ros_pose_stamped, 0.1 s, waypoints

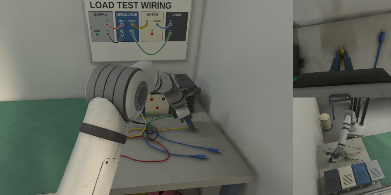R 724 -133 25, 18 -47 -87, -93 -37 0, 10. Base. Camera 54 -167 480, 84 30 -45, 34 -94 1
pose: {position: {x: 0.7240, y: -0.1326, z: 0.0246}, orientation: {x: 0.801, y: -0.540, z: 0.214, w: 0.147}}
gripper: {position: 0.0105}
base: {forward: 0.0000, left: 0.0000, turn_left: 0.000}

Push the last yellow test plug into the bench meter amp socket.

pose: {position: {x: 0.7225, y: -0.1236, z: 0.0459}, orientation: {x: 0.832, y: -0.490, z: 0.222, w: 0.133}}
gripper: {position: 0.0000}
base: {forward: -0.0006, left: 0.0000, turn_left: 0.000}
